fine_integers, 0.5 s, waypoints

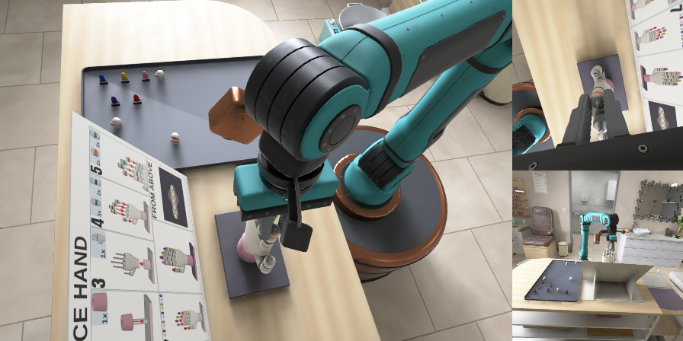R 604 258 243, 1 21 -98, 100 -4 0, 16. Camera 723 382 692, -23 -42 -88, -96 26 12
60440,25795,24322,-21526,-20759,-2258,1624

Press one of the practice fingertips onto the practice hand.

60425,25711,25354,-21518,-20757,-2260,3624
